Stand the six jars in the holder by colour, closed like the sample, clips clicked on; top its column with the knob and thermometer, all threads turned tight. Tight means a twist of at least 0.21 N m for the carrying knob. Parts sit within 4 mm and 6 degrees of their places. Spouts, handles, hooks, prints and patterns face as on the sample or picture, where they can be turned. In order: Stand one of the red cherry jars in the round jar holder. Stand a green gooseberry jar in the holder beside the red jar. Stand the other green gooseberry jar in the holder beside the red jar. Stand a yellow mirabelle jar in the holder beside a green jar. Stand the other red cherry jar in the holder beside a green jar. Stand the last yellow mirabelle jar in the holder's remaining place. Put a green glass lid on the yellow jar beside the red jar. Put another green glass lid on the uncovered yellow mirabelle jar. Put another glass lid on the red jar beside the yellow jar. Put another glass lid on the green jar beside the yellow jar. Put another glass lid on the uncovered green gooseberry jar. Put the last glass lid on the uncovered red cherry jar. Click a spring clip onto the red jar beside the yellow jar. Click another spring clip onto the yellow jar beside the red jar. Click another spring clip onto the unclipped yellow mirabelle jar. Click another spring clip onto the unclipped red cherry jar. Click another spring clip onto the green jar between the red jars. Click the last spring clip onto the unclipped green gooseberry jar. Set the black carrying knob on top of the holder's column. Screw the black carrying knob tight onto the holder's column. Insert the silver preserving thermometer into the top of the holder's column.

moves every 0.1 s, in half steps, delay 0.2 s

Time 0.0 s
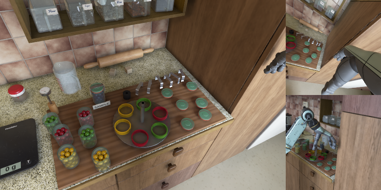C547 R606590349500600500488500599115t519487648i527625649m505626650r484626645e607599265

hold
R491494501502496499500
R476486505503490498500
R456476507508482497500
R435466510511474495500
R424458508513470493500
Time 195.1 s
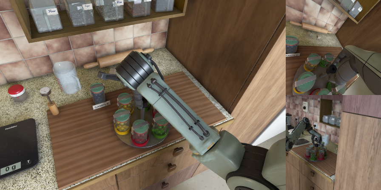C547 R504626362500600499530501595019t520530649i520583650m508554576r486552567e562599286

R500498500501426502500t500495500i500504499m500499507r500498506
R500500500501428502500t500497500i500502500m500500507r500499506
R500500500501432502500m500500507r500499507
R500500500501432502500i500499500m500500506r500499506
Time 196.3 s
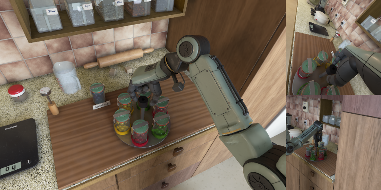C547 R504626361500600500403500524026t519525649i520587650m508552589r487549580e574600288

R500500503499412498500
R498500501497416500500
R499498498497450500500
R499498498499484498500
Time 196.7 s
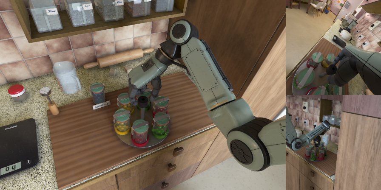C547 R504626362500600501408500461026t519525649i520587650m508552590r487549580e568596303

hold
R502500499500500500500
hold
hold
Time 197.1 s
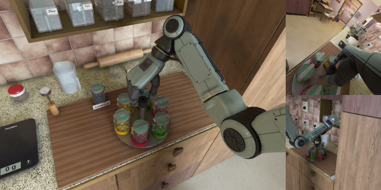C547 R504625362500600500415500448026t519525649i520587650m508552590r487549580e564593309

hold
hold
R500498497500504500500t500504500i500497500
R500498497500510500500t500505500i500496500
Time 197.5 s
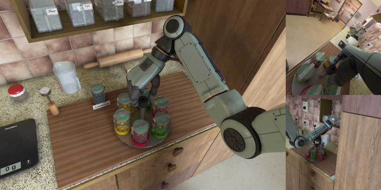C547 R504626362500600500414500448026t519525649i520587650m508552590r487549580e564593309

R500500500500516500500t500505500i500496500
R500500500500522500500t500504500i500496500
R500502500500544500500t500504500i500496500
R500504500500568500500t500499500i500496500
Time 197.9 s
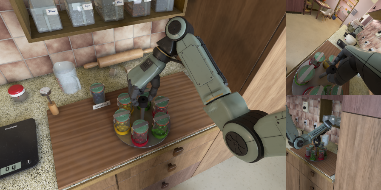C547 R504625362500600500410500456019t519530649i520583650m508552590r487549580e565594307

R502502499500576500500t501500500i500499500
R502502499500578500500t502514497i502487497m500500498r500500498
R502504499503578500500t503528492i504474492m500499496r500500496
R500506500503576500500t504536487i506465486
